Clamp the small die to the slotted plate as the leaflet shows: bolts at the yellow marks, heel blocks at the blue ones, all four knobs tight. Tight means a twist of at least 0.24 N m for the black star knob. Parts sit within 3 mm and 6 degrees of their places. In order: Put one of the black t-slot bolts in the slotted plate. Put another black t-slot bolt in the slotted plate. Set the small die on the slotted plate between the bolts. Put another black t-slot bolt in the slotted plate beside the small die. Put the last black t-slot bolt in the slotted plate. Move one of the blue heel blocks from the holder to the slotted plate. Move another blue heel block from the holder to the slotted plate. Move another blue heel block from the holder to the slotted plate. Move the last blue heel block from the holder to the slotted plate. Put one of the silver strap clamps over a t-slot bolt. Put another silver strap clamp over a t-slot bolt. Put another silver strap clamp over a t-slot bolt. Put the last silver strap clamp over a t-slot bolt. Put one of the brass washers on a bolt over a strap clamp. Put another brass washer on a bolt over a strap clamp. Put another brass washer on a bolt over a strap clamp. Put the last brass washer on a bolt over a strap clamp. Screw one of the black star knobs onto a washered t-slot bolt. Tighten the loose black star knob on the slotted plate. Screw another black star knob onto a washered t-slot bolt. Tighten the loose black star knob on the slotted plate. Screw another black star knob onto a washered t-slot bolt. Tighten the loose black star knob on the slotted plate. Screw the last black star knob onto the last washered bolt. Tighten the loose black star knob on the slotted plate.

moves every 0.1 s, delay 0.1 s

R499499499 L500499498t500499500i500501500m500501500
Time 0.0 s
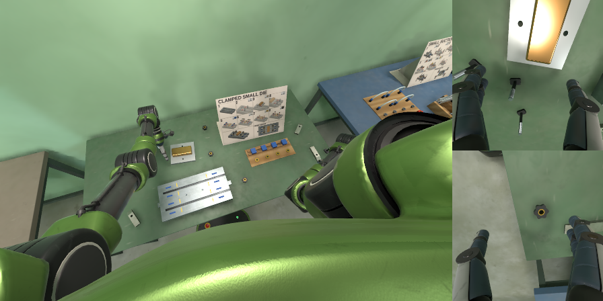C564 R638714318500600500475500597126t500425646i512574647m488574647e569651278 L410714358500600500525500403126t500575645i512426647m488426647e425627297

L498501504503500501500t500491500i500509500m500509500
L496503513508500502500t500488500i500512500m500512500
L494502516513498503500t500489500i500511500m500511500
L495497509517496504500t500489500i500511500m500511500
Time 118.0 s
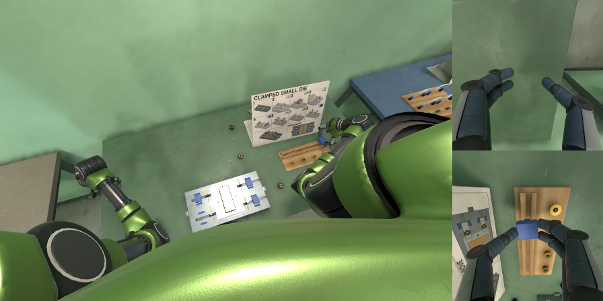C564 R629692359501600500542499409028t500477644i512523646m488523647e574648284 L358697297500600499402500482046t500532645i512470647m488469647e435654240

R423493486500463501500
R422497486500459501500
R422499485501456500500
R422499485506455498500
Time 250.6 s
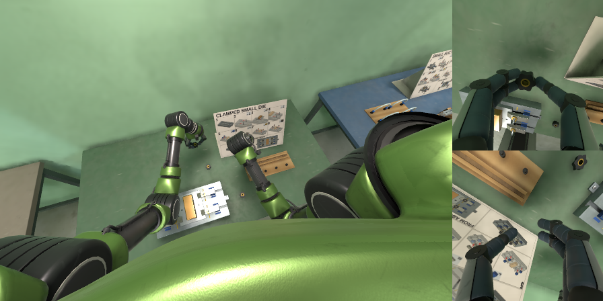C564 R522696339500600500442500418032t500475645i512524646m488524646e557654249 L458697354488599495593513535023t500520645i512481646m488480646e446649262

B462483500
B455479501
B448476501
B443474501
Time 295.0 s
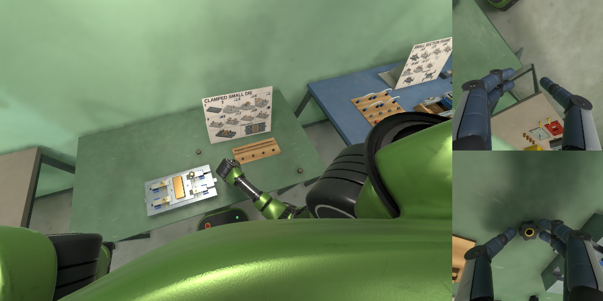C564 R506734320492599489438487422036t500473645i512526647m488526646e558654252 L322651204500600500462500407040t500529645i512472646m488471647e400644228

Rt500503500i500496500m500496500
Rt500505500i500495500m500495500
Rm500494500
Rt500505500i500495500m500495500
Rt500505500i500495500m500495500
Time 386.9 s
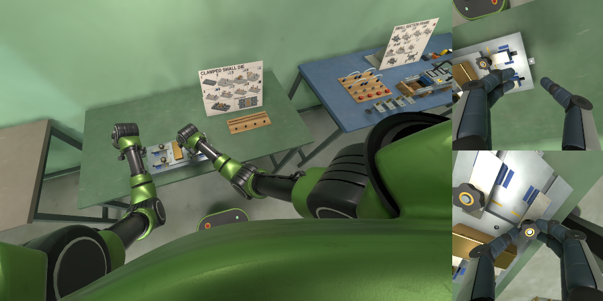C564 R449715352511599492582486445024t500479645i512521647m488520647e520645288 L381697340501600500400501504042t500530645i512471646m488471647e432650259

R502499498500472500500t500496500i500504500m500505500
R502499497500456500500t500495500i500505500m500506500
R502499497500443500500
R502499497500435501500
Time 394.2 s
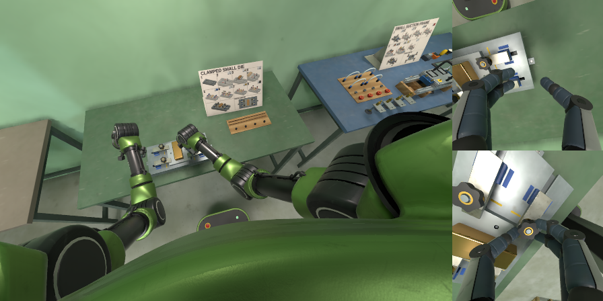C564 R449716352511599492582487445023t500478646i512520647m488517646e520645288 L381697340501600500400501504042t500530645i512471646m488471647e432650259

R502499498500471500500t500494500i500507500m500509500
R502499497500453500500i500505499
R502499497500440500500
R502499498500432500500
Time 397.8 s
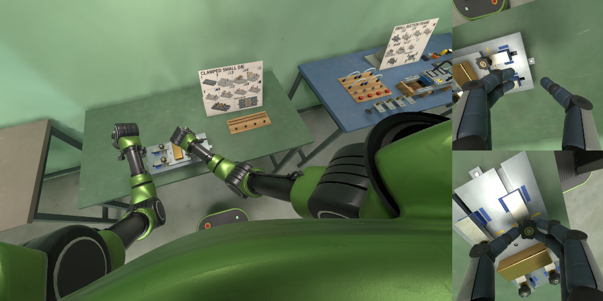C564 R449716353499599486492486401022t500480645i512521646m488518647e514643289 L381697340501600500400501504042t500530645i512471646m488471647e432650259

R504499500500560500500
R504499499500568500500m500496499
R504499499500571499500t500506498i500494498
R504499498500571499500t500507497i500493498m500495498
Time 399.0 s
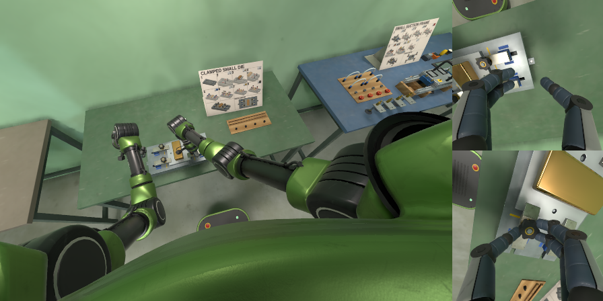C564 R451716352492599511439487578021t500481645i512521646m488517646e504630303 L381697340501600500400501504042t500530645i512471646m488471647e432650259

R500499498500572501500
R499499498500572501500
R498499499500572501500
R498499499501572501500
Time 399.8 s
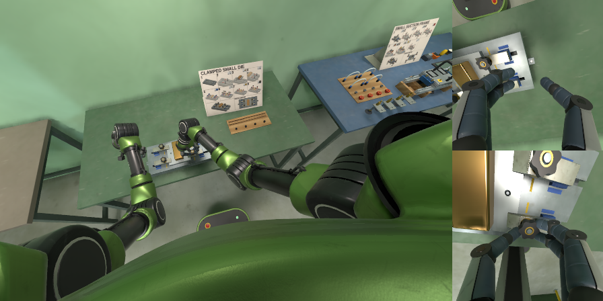C564 R450716351514599505588485546021t500481645i512521646m488517646e517641295 L381697340501600500400501504042t500530645i512471646m488471647e432650259

R499499503502570501500
R499499502502560501500
R500499502502548501500
R500499502502529501500
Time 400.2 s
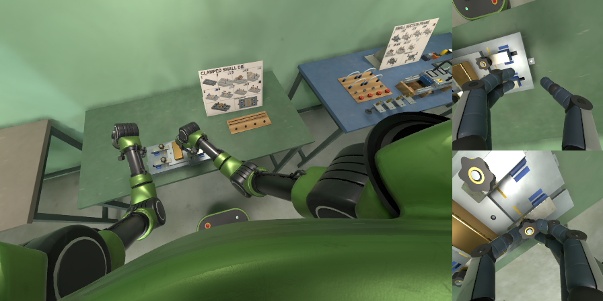C564 R449716352513599493593485466021t500481645i512521646m488517646e519645289 L381697340501600500400501504042t500530645i512471646m488471647e432650259

R500499501502514500500
R501499500
hold
hold
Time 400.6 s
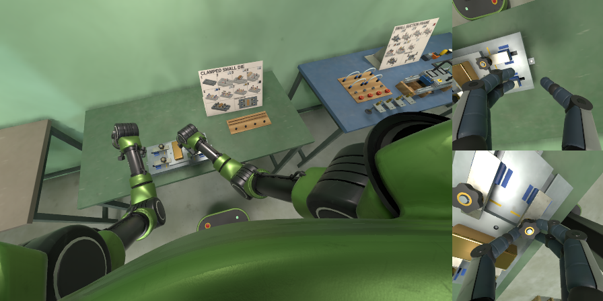C564 R449716352511599492581486443021t500481645i512521646m488517646e520645288 L381697340501600500400501504042t500530645i512471646m488471647e432650259

R501499500501499500500t500506498i500495498m500496499
R501499499500498500500t500502500i500498500m500499500
R501499499500497500500t500499500i500501500m500501500
R501499499500495500500t500498500i500502500m500502500
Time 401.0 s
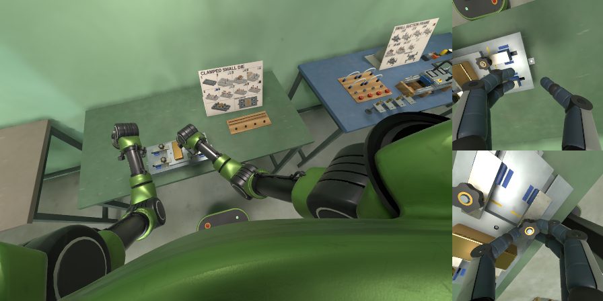C564 R449716352511599492582486444022t500481645i512522647m488518646e520645288 L381697340501600500400501504042t500530645i512471646m488471647e432650259

R502499499500484500500t500497500i500503500m500504500
R502499498500471500500t500496500i500504500m500505500
R502499497500453500500t500493500i500506500m500507500
R502500497500440500500i500503500m500506500
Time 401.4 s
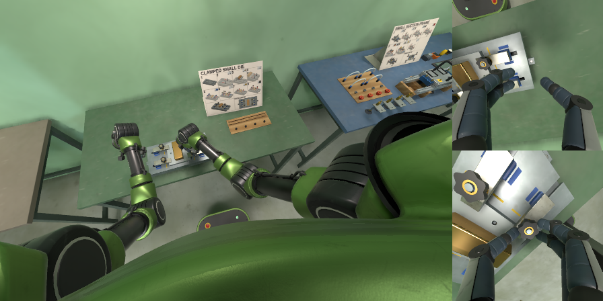C564 R449716352513599495592486464029t500477646i512525647m488522646e520645289 L381697340501600500400501504042t500530645i512471646m488471647e432650259

R502499498500432501500
R502499498499430501500
R502499498499429501500
R503499499499429501500
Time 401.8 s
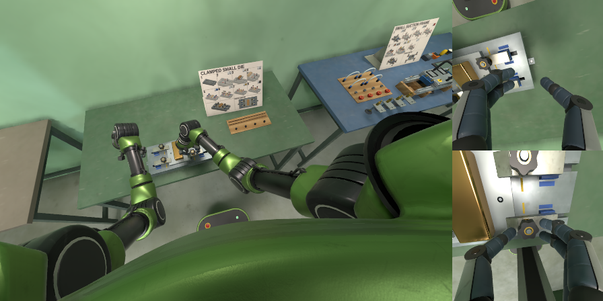C564 R449716351513599506589485543037t500472645i512527647m488526647e518643293 L381697340501600500400501504042t500530645i512471646m488471647e432650259

R504499499499429500500
R504498499499429500500
R503498500499429500500
R503499500499429500500
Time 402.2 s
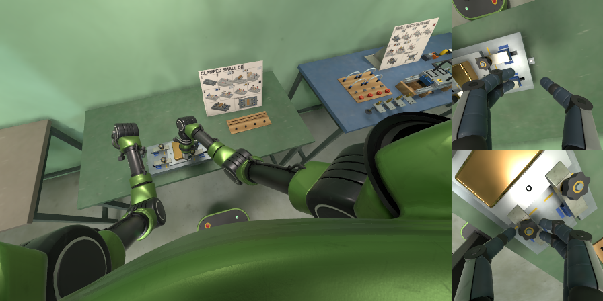C564 R450716351503599514525486596038t500472645i512527647m488527647e512637299 L381697340501600500400501504042t500530645i512471646m488471647e432650259

R503499501500429499500
R503499501500428499500
R502498501500428499500
R502498501500429499500
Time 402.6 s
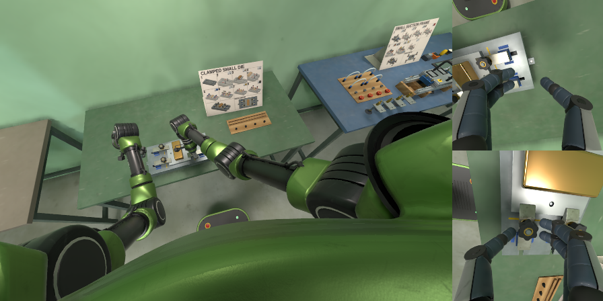C564 R451716352491599511442486580038t500472645i512527647m488527647e505631303 L381697340501600500400501504042t500530645i512471646m488471647e432650259

R502499501500429499500
R501499502500429500500
R500499501500429500500
R500499501501429500500
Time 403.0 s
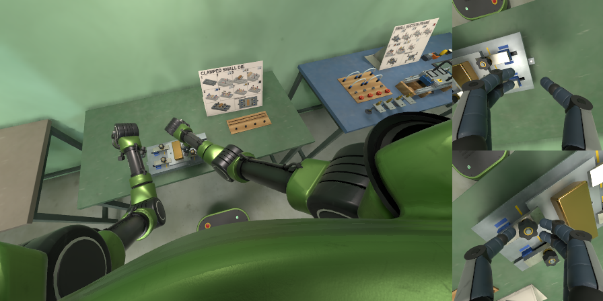C564 R450716353486599500401486508038t500472645i512527647m488527647e503632300 L381697340501600500400501504042t500530645i512471646m488471647e432650259

R500499500501429500500
R499499500501428500500
R498499499501428500500
R499500499501430500500
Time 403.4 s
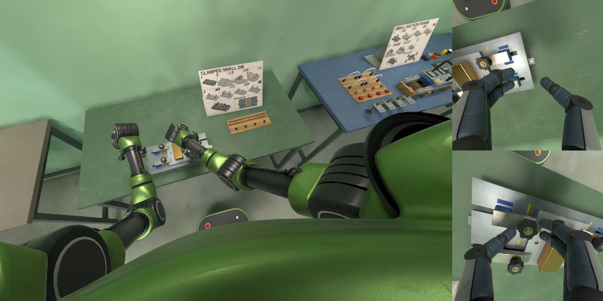C564 R450716353491599489431486429038t500472645i512527647m488527647e508637294 L381697340501600500400501504042t500530645i512471646m488471647e432650259

R500500499501440501500
R500499499501453501500t500504500i500495500m500496500
R500499500501472501500t500505500m500495500
Rt500505500i500495500
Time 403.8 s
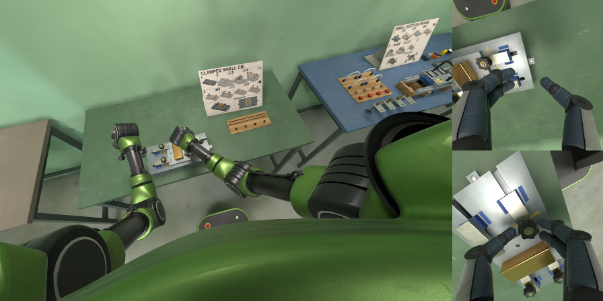C564 R449716353500599486493486401035t500474645i512526647m488525646e514642289 L381697340501600500400501504042t500530645i512471646m488471647e432650259

Rt500505500i500495500m500495500
R502499498500501501500t500505500i500495500m500495500
R502499498500502500500t500505500i500495500m500495500
R502499499500502500500t500501500i500500499m500495500
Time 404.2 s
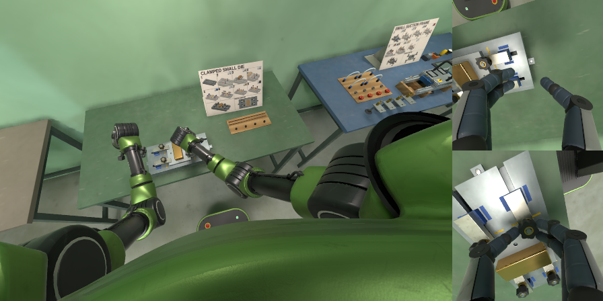C564 R449716353500599487498487401024t500479646i512521647m488519647e515643289 L381697340501600500400501504042t500530645i512471646m488471647e432650259

R501500499500502500500i500500499m500495500
R501500499500502500500t500499499m500495500
Rt500513495i500489497m500492497
R501499500500503500500t500523490i500482494m500486493
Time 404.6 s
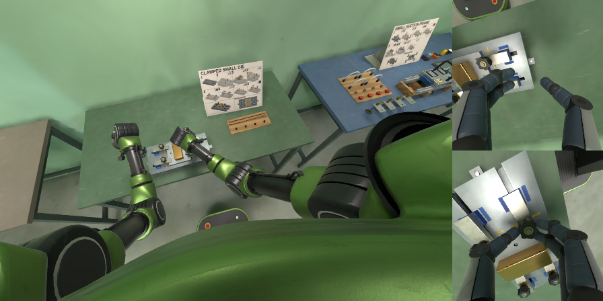C564 R449716353500599487496487401023t500479645i512521646m488516647e515643289 L381697340501600500400501504042t500530645i512471646m488471647e432650260

R502499500500513500500t500522491m500487494
R502499500500528500500t500523490i500481493m500485493
R503499499500546500500t500522491m500485494
R504499499500559500500t500522490
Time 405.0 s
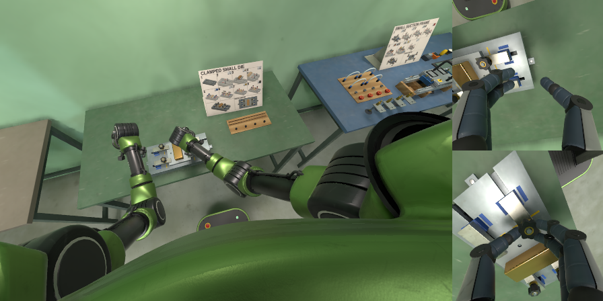C564 R449716353497599487475486404018t500482644i512520646m488515646e513642289 L381697340501600500400501504042t500530645i512471646m488471647e432650259

R504499499500567500500i500480493m500484493
R504498498500568500500t500525488i500478491m500482492
R504498498500560499500t500527487i500476491m500480491
R503498498500547499500t500529485i500474489m500478490
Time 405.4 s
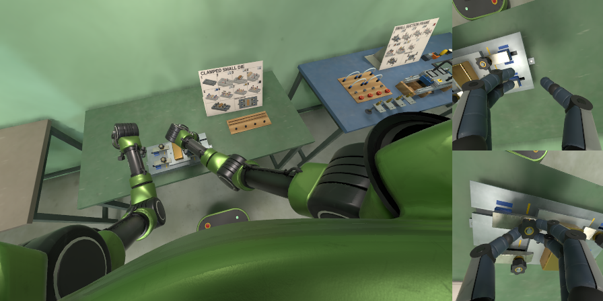C564 R450716353488599493414486450018t500482644i512520646m488515646e508637294 L381697340501600500400501504042t500530645i512471646m488471647e432650259

R502498498500529499500
hold
hold
hold
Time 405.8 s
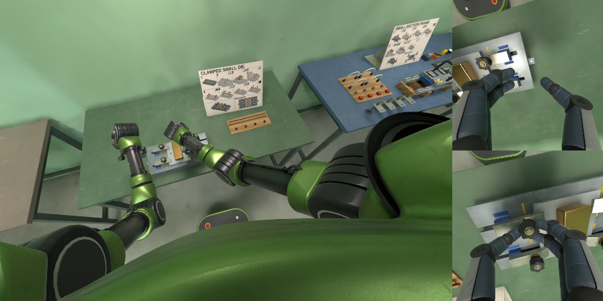C564 R450716353487599498402487482018t500482644i512520646m488515646e505634297 L381697339501600500400501504042t500530645i512471646m488471647e432650259

hold
R501498499500512500500
R501498499500526501500
R502499498500543501500
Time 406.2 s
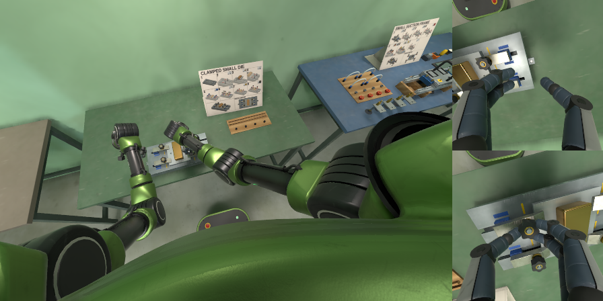C564 R450716353487599499401487490018t500482644i512520646m488514646e504633298 L381697339501600500400501504042t500530645i512471646m488471647e432650259

R502499497500555500500
R502498497500562500500
R502498496500565500500
R501498496500566500500
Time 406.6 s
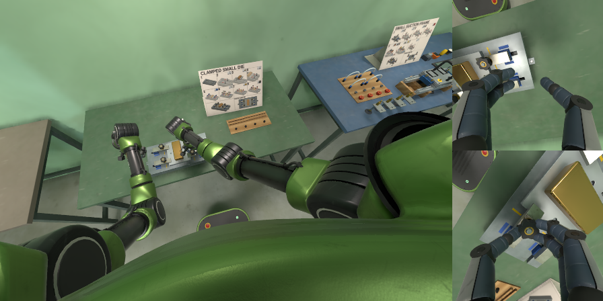C564 R451716353489599507416486552018t500482644i512520646m488514646e503630302 L381697340501600500400501504042t500530645i512471646m488471647e432650259

R501499496500566500500
R500499496500566500500
R500498496500566501500
R499498497500566501500
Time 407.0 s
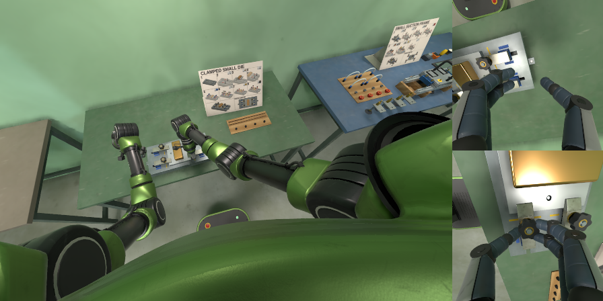C564 R451716352498599514479486597018t500482644i512520646m488515646e506632303 L381697340501600500400501504042t500530645i512471646m488471647e432650259

R499499497500566501500
R498499497500566501500
R498499498500564501500
R498498498500556501500
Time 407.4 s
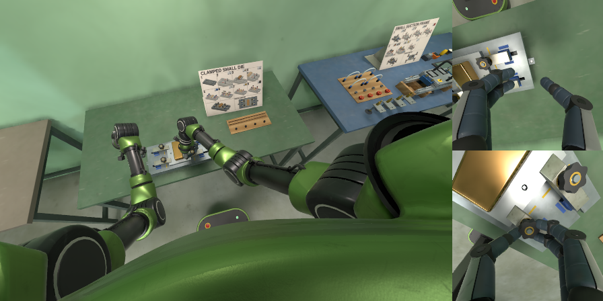C564 R450716351508599512555486582018t500482644i512520646m488515646e513638298 L381697340501600500400501504042t500530645i512471646m488471647e432650259

R498498499500546501500
R499498499500537501500
R499498499500530500500
R500498499501523500500t500528486i500473488m500477489
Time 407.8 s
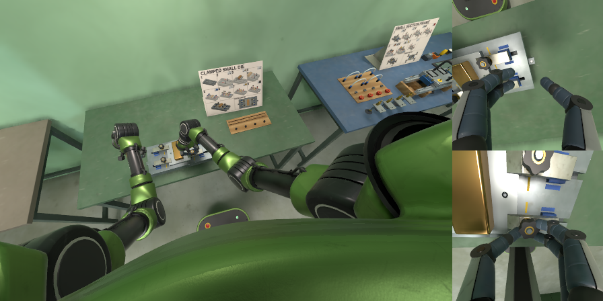C564 R449716351512599505589487543018t500482644i512520646m488515646e517642294 L381697340501600500400501504042t500530645i512471646m488471647e432650259

R500498499501517500500
R500498499501511500500
hold
hold
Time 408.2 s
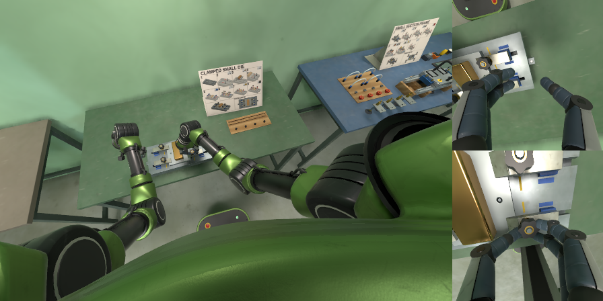C564 R449716351513599503596486526017t500483644i512520646m488514646e518643292 L381697340501600500400501504042t500530645i512471646m488471647e432650259

hold
Rt500521491i500479492m500483493
Rt500508498i500492498m500494498
Rt500499500i500501500m500501500
Rt500498500i500502500m500502500
Rt500497500i500503500m500503500
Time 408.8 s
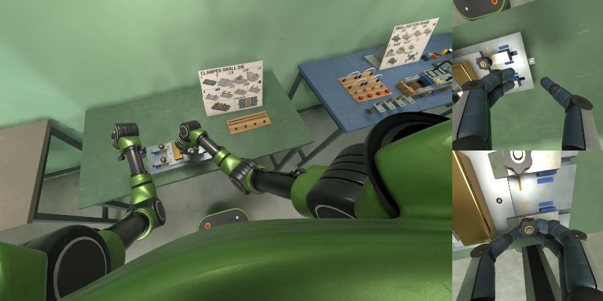C564 R449716351513599503596486525021t500481645i512522647m488516647e518643292 L381697340501600500400501504042t500530645i512471646m488471647e432650259

Rt500496500i500503500m500503500
Rt500490500i500507499m500512499
Rt500492500i500507499m500512499
Rt500494501i500504500m500509500
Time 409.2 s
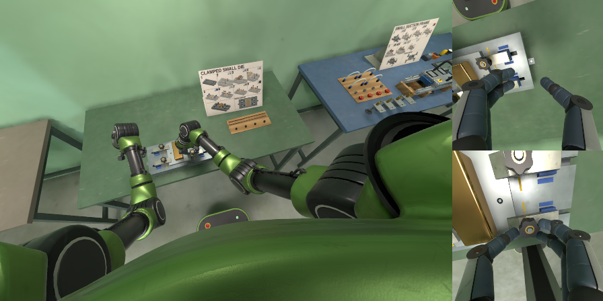C564 R449716351513599503596486525033t500474645i512527647m488523646e518643292 L381697340501600500400501504042t500530645i512471646m488471647e432650259

Ri500501500m500503500
Rm500500501
Ri500499500
Ri500499500
hold
R501497499t500496500i500503500m500504500 L500499498t500505500i500496500m500496499
R501489499t500487500i500512500m500512500 L497497491500498500500t500513500i500487500m500487499
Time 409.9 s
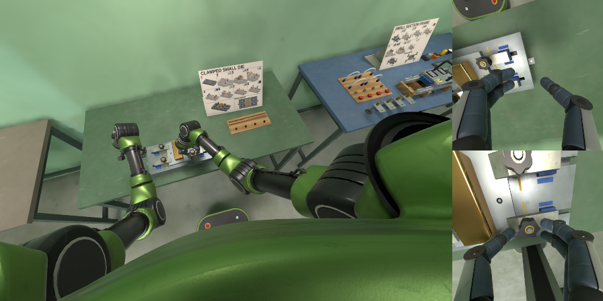C564 R449716351514599503596486525042t500470646i512529646m488529647e518643292 L381697340501600500400501504043t500530645i512471646m488471647e432650259

R502478499t500486500i500514500m500514500 L492494481500496500500t500514500i500486500m500486500
R507468495500501501500 L484490467500492500500
R514462489500502501500 L478487455500489501500
R530465478499503502500 L475487448500487501500i500498500
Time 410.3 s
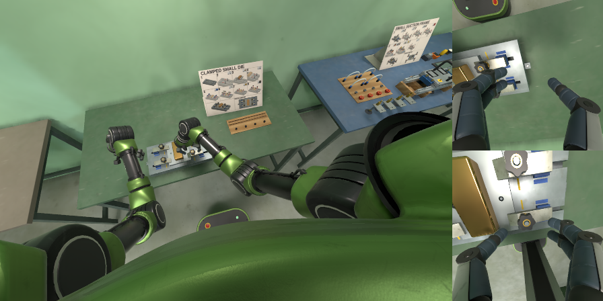C564 R450708350513599503596487524067t500457646i512542646m488541647e520644291 L377695332501600500400501498068t500543645i512458647m488458647e432651256

R544470467499504502500 L475487448500486500500
R555478459499506503500 L480493457500488500500
R559484456499507504500 L486498469500491500500
R561488455499508504500 L493501484
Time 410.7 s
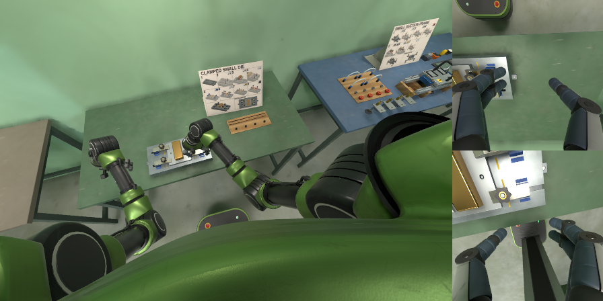C564 R465698339509600502598490519069t500456646i512543646m488543647e532651280 L369691316501600501402501482070t500544645i512457647m488457647e433653249

R561490455499509504500
R561491455499509504500
R560492455499509504500 L501499499
R558495456499508503500
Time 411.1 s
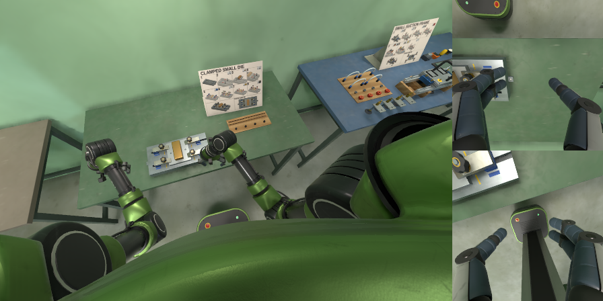C564 R488694322503600501600497507069t500456646i512543646m488543647e554654254 L367692313501600501402501480070t500544645i512457647m488457647e432653247

R553499459499507502500
R541505468499506502500
R527510479500504501500
R514509489
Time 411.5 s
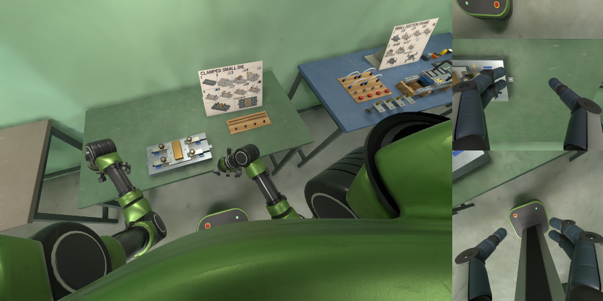C564 R503695310500600500600500499069t500456646i512543646m488543647e563650236 L367692314501600501402501480070t500544645i512457647m488457647e432653248

hold
hold
hold
hold
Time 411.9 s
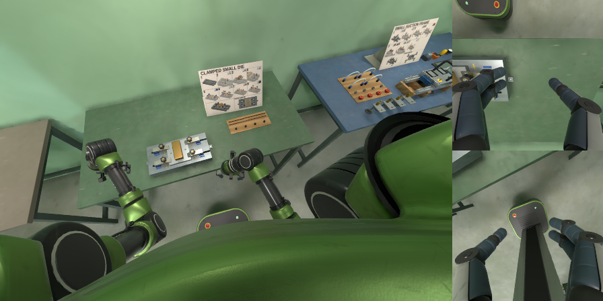C564 R504696309500600500600500499069t500456646i512543646m488543647e565650234 L367692314501600501402501480070t500544645i512457647m488457647e432653247

hold
hold
hold
R501500499
hold
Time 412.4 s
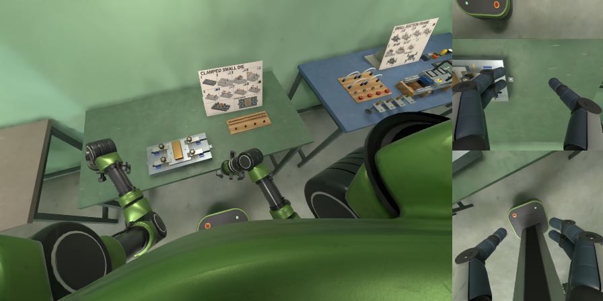C564 R504696309500600500600500499069t500456646i512543646m488543647e564650234 L367692314501600501402501480070t500544645i512457647m488457647e432653248

hold
hold
hold
hold
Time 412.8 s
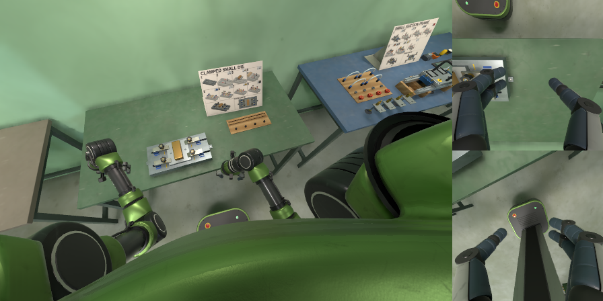C564 R505696309500600500600500499069t500456646i512543646m488543647e565650234 L367692314501600501402501480070t500544645i512457647m488457647e432653247

R500500499
hold
hold
hold
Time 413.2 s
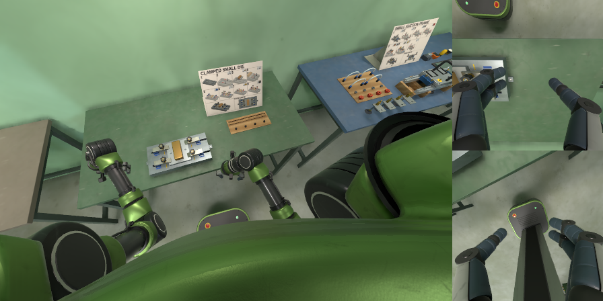C564 R504696309500600500600500499069t500456646i512543646m488543647e565650234 L367692314501600501402501480070t500544645i512457647m488457647e432653247

done
